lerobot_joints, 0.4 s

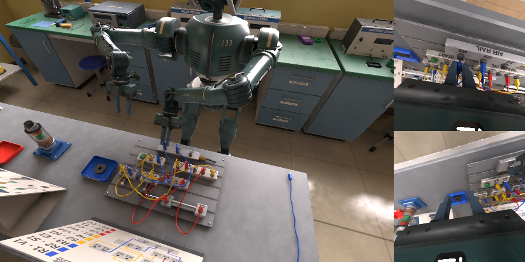R joints 89 86 -87 137 74 -78 52, 370 -319 176, 36 0 -93, 0 100 0, 40. L joints 89 -13 -115 96 48 -84 121, 409 -123 72, 66 0 -75, 0 100 0, 13. Torso joints 389. Base. Camera 860 141 710, -65 -17 -74, -27 96 1
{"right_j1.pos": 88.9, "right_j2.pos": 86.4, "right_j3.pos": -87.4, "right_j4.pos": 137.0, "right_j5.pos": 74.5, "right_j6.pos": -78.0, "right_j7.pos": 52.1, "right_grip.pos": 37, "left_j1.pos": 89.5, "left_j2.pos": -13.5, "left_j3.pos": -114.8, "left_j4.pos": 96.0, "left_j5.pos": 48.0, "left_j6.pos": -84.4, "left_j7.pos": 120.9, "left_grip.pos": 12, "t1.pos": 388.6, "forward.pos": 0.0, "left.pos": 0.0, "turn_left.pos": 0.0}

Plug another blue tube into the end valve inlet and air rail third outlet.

{"right_j1.pos": 88.9, "right_j2.pos": 86.4, "right_j3.pos": -87.4, "right_j4.pos": 136.9, "right_j5.pos": 74.5, "right_j6.pos": -77.9, "right_j7.pos": 52.1, "right_grip.pos": 37, "left_j1.pos": 89.0, "left_j2.pos": -13.8, "left_j3.pos": -115.3, "left_j4.pos": 95.3, "left_j5.pos": 47.6, "left_j6.pos": -84.2, "left_j7.pos": 120.9, "left_grip.pos": 0, "t1.pos": 388.4, "forward.pos": 0.0, "left.pos": 0.0, "turn_left.pos": 0.0}
